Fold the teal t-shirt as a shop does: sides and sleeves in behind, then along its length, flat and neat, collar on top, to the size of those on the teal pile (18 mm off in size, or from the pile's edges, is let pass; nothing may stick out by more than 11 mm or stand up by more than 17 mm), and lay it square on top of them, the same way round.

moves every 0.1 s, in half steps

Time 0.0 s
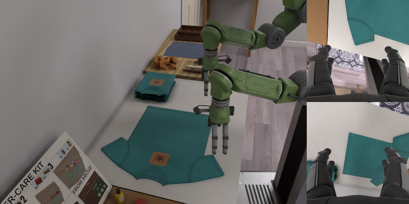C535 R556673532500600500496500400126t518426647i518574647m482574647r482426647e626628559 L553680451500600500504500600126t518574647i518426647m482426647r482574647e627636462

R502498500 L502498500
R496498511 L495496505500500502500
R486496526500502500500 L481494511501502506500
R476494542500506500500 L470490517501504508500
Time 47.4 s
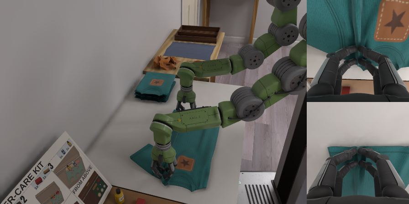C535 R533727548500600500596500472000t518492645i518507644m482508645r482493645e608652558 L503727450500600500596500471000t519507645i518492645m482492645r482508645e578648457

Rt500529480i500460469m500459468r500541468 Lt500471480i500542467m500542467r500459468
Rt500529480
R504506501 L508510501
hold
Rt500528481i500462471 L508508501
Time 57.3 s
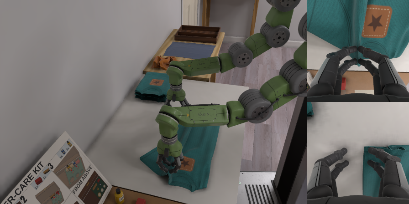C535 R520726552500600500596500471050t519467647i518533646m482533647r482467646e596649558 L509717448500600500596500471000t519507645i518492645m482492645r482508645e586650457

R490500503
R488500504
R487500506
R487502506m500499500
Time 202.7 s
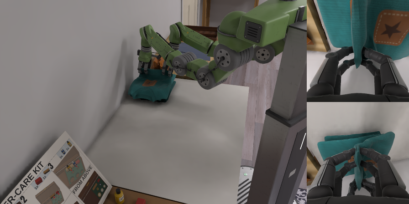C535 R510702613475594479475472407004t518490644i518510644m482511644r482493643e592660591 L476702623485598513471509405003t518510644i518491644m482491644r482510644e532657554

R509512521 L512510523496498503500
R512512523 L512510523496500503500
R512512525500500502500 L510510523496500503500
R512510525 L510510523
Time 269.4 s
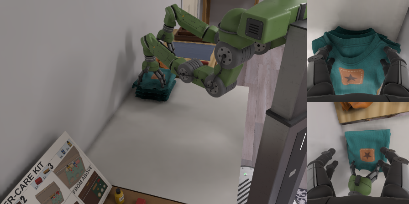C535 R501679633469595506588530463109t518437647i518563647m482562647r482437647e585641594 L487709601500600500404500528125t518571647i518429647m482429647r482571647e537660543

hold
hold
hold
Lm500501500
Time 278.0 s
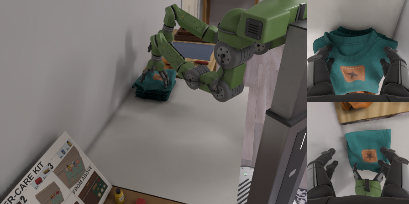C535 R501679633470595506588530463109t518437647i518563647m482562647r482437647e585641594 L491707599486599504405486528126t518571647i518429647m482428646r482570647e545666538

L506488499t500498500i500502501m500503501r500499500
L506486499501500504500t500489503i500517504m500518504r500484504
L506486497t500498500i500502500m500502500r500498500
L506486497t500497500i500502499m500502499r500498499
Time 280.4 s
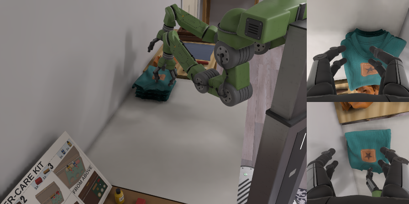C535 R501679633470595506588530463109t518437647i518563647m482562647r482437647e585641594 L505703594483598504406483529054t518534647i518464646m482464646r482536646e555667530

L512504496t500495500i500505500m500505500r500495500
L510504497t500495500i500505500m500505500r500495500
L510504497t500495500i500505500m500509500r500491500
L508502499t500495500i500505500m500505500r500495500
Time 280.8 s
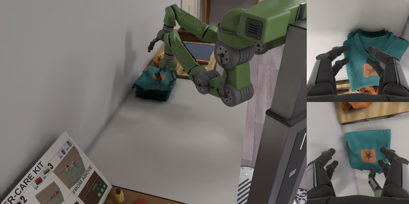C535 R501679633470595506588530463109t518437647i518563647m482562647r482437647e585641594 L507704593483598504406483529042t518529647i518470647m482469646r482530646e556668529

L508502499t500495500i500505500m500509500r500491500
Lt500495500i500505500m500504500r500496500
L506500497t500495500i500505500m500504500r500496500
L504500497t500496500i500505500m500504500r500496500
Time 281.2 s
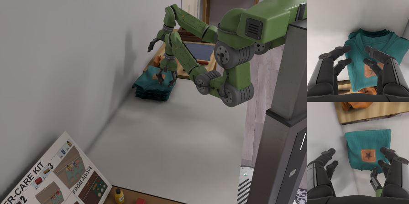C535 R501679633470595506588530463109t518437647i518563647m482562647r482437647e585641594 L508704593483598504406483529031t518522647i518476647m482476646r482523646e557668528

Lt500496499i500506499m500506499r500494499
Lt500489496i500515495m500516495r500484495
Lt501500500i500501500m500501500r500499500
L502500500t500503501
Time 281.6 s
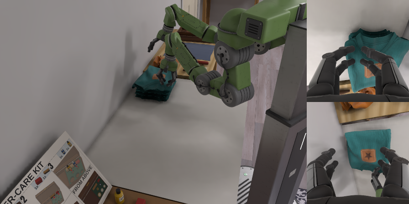C535 R501679633470595506588530463109t518437647i518563647m482562647r482437647e585641594 L508705593483598504406483529012t518514644i518486644m482487644r482513644e557668528

L502502500m500493503
L502504500
L502504500500498500500r500502501
L502506500
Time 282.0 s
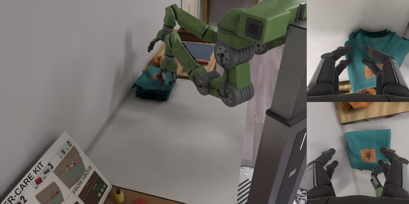C535 R501679633470595506588530463109t518437647i518563647m482562647r482437647e585641594 L508706593483599504406483528024t518520646i518480646m482480647r482519646e557668528

L502508500
L502508500
L502508498
L502508498500500498500
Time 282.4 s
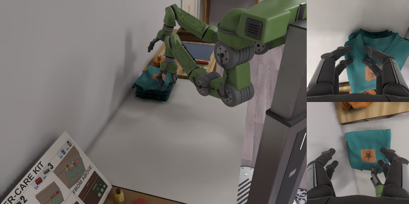C535 R501679633470595506588530463109t518437647i518563647m482562647r482437647e585641594 L507708593483599504406483528024t518520646i518480646m482480647r482520647e557670528

L502510500
L502510500
L502508500
L502508500
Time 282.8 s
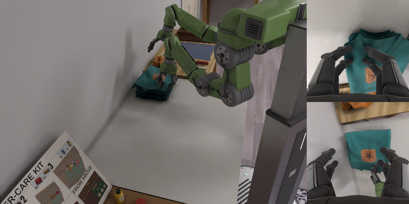C535 R501679633470595506588530463109t518437647i518563647m482562647r482437647e585641594 L507710593484599504405484528024t518520646i518480646m482481646r482520647e557670528

L502498500
hold
hold
hold
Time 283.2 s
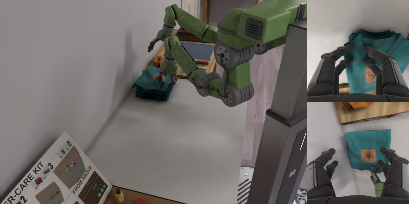C535 R501679633470595506588530463109t518437647i518563647m482562647r482437647e585641594 L507710593484599504405484528024t518520646i518480646m482481646r482520647e556670528

Lm500499500
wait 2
L502502500m500498501
L502504500502498498500t500499500m500499501r500498499
L502506498t500496499i500506499m500505499r500493498
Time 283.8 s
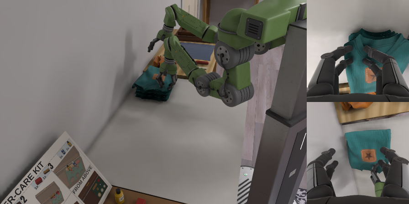C535 R501679633470595506588530463109t518437647i518563647m482562647r482437647e585641594 L507710593485599505405485527024t518520646i518480646m482481646r482519646e556670528

L502506498500500500500t500489496i500516495m500515495r500483494
L500506500t500480491i500528487m500528487r500472487
Lt500476488i500533481m500534481r500466481
L498502500t500482492i500524487m500526486r500474486
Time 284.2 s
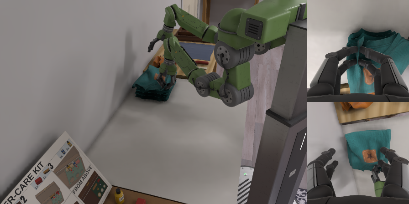C535 R501679633470595506588530463109t518437647i518563647m482562647r482437647e585641594 L507711593485599505405484528000t518509643i518493642m482492642r482507642e556670528

Lt500485493i500521489m500523488r500477488
Lt500484492i500523487m500525486r500475486
L500502500t500483492i500524487m500526486
L498502500t500481490i500527484m500529483r500472483
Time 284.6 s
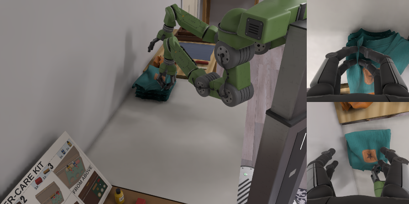C535 R501679633469595506588530463109t518437647i518563647m482562647r482437647e585641594 L507710594485599505405484528000t518509643i518493643m482491643r482507643e556670528

L498502500t500480489i500529482m500531482r500470482
L498504500t500475484i500535475m500537475r500464475
L498504498t500474484i500536474m500538474r500463474
L498504498t500474483i500537473m500538472r500463472
L496504501t500474483
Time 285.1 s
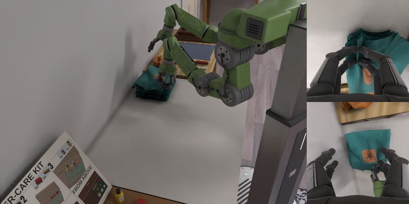C535 R501679633469595506588530463109t518437647i518563647m482562647r482437647e585641594 L506711594485599505405484528000t518508643i518493643m482491643r482507643e556670529

hold
L498504498
L498504498
hold
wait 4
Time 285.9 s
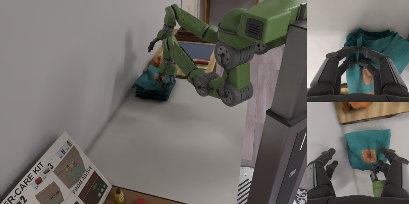C535 R501679633469595506588530463109t518437647i518563647m482562647r482437647e585641595 L506710594485599505405484528000t518508643i518493643m482491643r482507643e555670529

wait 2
L500502498
L500500498
L502498498
L502496498
L504494497
L506494497
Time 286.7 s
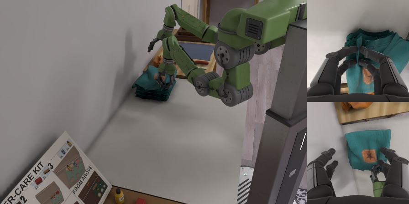C535 R501679633470595506588530463109t518437647i518563647m482562647r482437647e585641594 L506710594485599505405484528000t518508643i518493643m482491643r482507643e555670529

L506496497
L506496497
L508496499
L510498498
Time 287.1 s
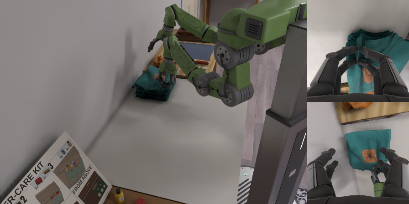C535 R501679633470595506588530463109t518437647i518563647m482562647r482437647e585641594 L507709593485599505405484527000t518508643i518493643m482491643r482507643e556670528

L510498497
L508496497
L508498499
L508500499
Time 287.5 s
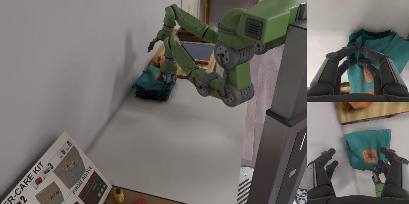C535 R501679633470595506588530463109t518437647i518563647m482562647r482437647e585641594 L508709593485599505405484527000t518508643i518493643m482491643r482507643e557670528

hold
hold
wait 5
L500496500
L498494500
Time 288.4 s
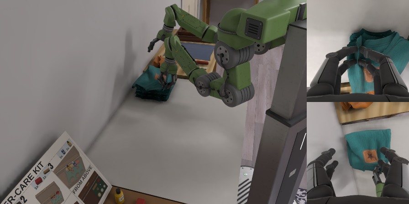C535 R501679633470595506588530463109t518437647i518563647m482562647r482437647e585641594 L508709593485599505405484527000t518508643i518493643m482491643r482507643e557670528

L496494503500500502500
L494494503
L494494503500502502500
L492494503501502504500
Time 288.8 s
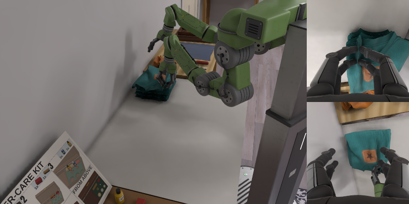C535 R501679633470595506588530463109t518437647i518563647m482562647r482437647e585641594 L506708594484599505405483528000t518508643i518493643m482491643r482507643e556669529

L492494503501500504500
L492496501
L492498501500500502500
L490498503501500504500
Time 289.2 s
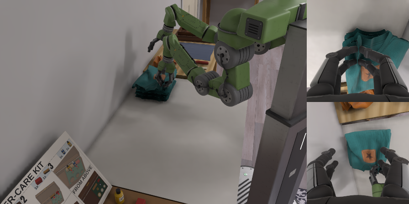C535 R501679633470595506588530463109t518437647i518563647m482562647r482437647e585641594 L504708594482598505406482528000t518508643i518493643m482491643r482507643e555669529

L490498503
L492498503500500502500
L492498501501500504500
L492498501
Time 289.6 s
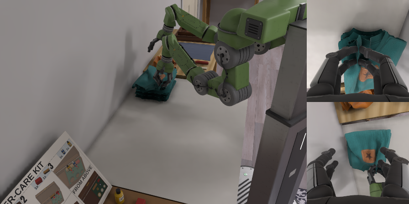C535 R501679633470595506588530463109t518437647i518563647m482562647r482437647e585641594 L502708595480598505406479528000t518508643i518493643m482491643r482507643e554670530

L492500501502500502500
L494500501
L496500503500500502500
L496502503
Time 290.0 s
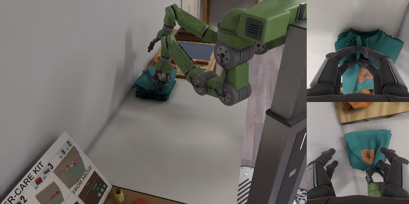C535 R501679633470595506588530463109t518437647i518563647m482562647r482437647e585641594 L500708596479598506406478528000t518508643i518493643m482491643r482507643e554670531

L500500500500500502500
hold
hold
hold
hold
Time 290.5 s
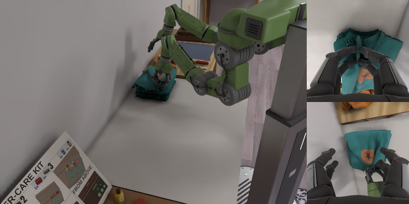C535 R501679633470595506588530463109t518437647i518563647m482562647r482437647e585641594 L499708596478597506407478528000t518508643i518493643m482491643r482507643e554670531

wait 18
Lt500476485i500534477m500536476r500466476
Lt500487494i500519490m500521490r500480490
Lt500503501i500498501m500500501r500502501
Lt500509503i500490504m500492503r500510503
Lt500509503i500489504m500490503r500511503
Lt500508503i500488504m500490503r500511503
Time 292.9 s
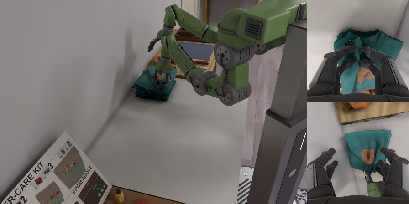C535 R501679633470595506588530463109t518437647i518563647m482562647r482437647e585641594 L499708596478597506407478528015t518516646i518485646m482485646r482515646e554670531

L502498500t500504501i500490502m500490502r500506501
Li500496500m500492501r500502500
L502496500t500502500m500492501r500502500
hold
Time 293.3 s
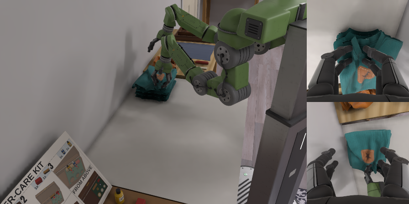C535 R501679633470595506588530463109t518437647i518563647m482562647r482437647e585641594 L499707596478597506407478528024t518520647i518480647m482477647r482519646e554670531

L504496499t500503499i500498499m500494500r500504500
L504494499500500502500i500498500
L504490497503500504500t500504500i500496500m500495500r500504500
L506486497503500506500m500497500
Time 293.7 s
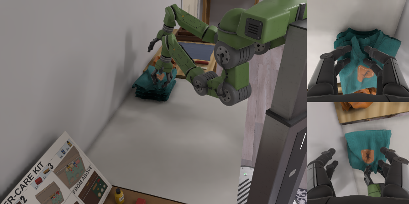C535 R501679633470595506588530463109t518437647i518563647m482562647r482437647e585641594 L499706596477597507407476528030t518523647i518477647m482472647r482523646e554670530

L510484497501500508500t500504500i500496500m500500499r500504500
L510484497501500508500m500502500
L509488495503500508500m500502500
L512492496503500506500
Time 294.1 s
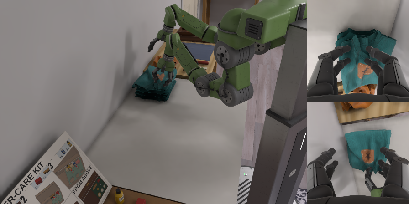C535 R501679633470595506588530463109t518437647i518563647m482562647r482437647e585641594 L501703595471595509409470527036t518526646i518474647m482473647r482526646e557671528

L512494496501500506500
L512494496501500506500
L512494496
L512496496501500504500
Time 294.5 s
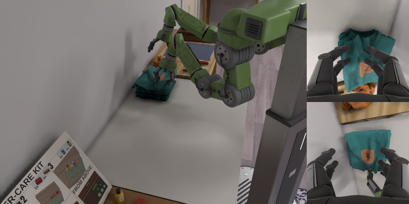C535 R501679633470595506588530463109t518437647i518563647m482562647r482437647e585641594 L503703594468594509410467527036t518526646i518474647m482473647r482526646e559672527

L510498497
hold
hold
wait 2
Lt500501500i500499500m500499500r500502500
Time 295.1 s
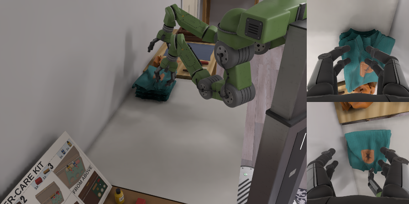C535 R501679633470595506588530463109t518437647i518563647m482562647r482437647e585641594 L504703594467594509410466527036t518526646i518474647m482473647r482526646e559673526

L506498497499500494500
L510500497498500490500r500501500
L512502496498500488500t500502500i500497500m500498500r500502500
L512502496496500488500
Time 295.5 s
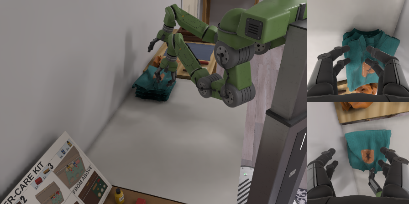C535 R501679633470595506588530463109t518437647i518563647m482562647r482437647e585641594 L505703594474596508408473527040t518528646i518472647m482472647r482528647e559671526

L512502496497500490500i500498500
L510506498499500492500t500501500i500499500m500499500r500501500
L506508499499500494500
L504510497497500496500
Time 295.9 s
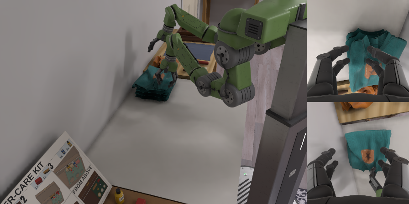C535 R501679633470595506588530463109t518437647i518563647m482562647r482437647e585641594 L507705593480598506406479528043t518529646i518471647m482471647r482529647e558670527

L504510497
L504508499500500498500
L504508499
L502510500
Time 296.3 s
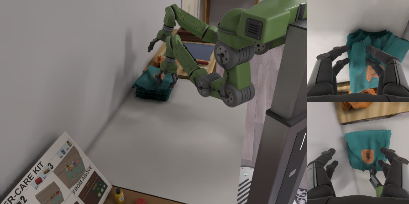C535 R501679633470595506588530463109t518437647i518563647m482562647r482437647e585641594 L507707593481598506406480528043t518529646i518471647m482471647r482529647e557670527

L502510500500500498500
L502508500
L502508500
L502506500
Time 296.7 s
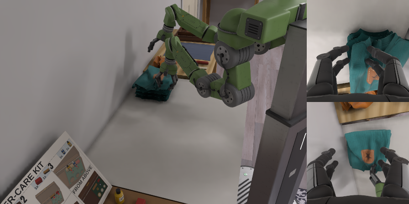C535 R501679633470595506588530463109t518437647i518563647m482562647r482437647e585641594 L507710593482598506406481528043t518529646i518471647m482471647r482529647e557671527

L502504500
hold
L504504497
hold
hold
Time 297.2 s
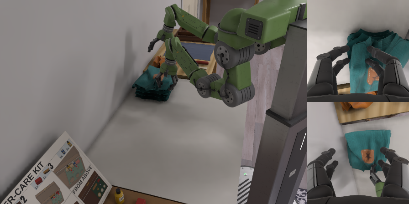C535 R501679633470595506588530463109t518437647i518563647m482562647r482437647e585641594 L507710593482598506406481528042t518529646i518472646m482471647r482529647e557671527

hold
Li500498501
hold
L502500500t500498500i500501500m500502499r500498500
L500502500500500498500t500494499i500509498m500511497r500490498
L498502500t500485496i500522493m500523493r500477493
L498500500t500480493i500529489m500529489r500471489
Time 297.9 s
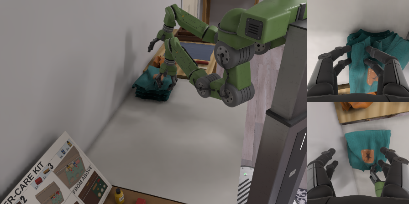C535 R501679633470595506588530463109t518437647i518563647m482562647r482437647e585641594 L506711593483598505406482528028t518523645i518480644m482480644r482521645e557671527

L498500500t500481493i500525490m500525490r500474489
L500498500500500502500t500485495i500518493m500519492r500481492
L500498500501500504500t500490498i500511497m500515495r500484495
L498500500501500504500t500495499i500506499m500510497r500489497
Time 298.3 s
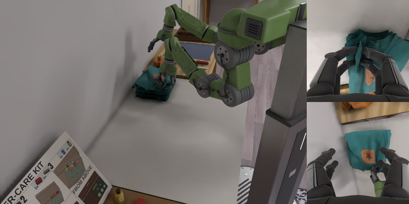C535 R501679633470595506588530463109t518437647i518563647m482562647r482437647e585641594 L506711593481598506406481528001t519511643i518494640m482491642r482511642e557671527

Lt500502501i500496503m500500501r500499501
L498500500501500504500t500507503i500488505m500491504r500507504
Lt500506504i500489506m500492504r500507504
L498502500501500504500t500506503
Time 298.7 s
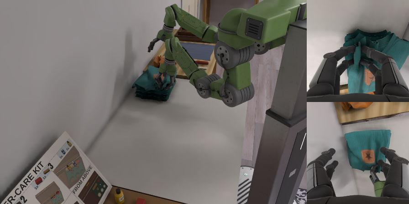C535 R501679633470595506588530463109t518437647i518563647m482562647r482437647e585641594 L505710594479598506406478528015t519516646i518485645m482486645r482513645e557672527

L498502500501500506500t500498499i500505499m500504499r500497499
L500504500501500506500t500489495i500518493m500515494r500485494
L500504500501500506500t500482492i500527487m500525489r500475488
L498502500503500506500t500476488i500534479m500533480r500467480
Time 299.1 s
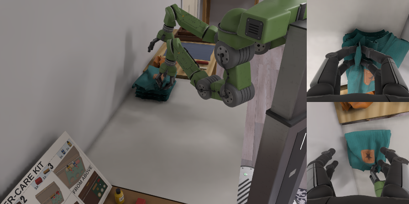C535 R501679633470595506588530463109t518437647i518563647m482562647r482437647e585641594 L504711594475597507407474528002t519512644i518493643m482490644r482510644e558673527

L498502500503500506500t500474485i500535475m500537474r500463474
L500502500501500508500t500473483i500536473m500538472r500461472
L500502500502500510500t500473483i500537472m500539472r500460472
L500504500504500512500
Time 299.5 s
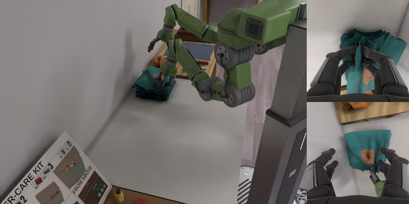C535 R501679633470595506588530463109t518437647i518563647m482562647r482437647e585641594 L504711594470595509409469527001t519510644i518493643m482492643r482510644e559675525

L500504500504500514500
L500502498504500516500
L500504498505500517500
L500502500504500514500
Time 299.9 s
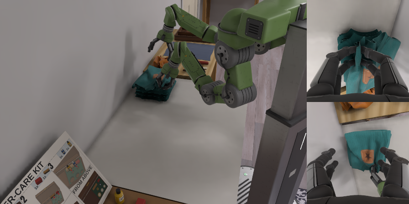C535 R501679633470595506588530463109t518437647i518563647m482562647r482437647e585641594 L503711594459591512413458526001t519510644i518493643m482492643r482510644e562678522

hold
hold
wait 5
L502500500
L502498500
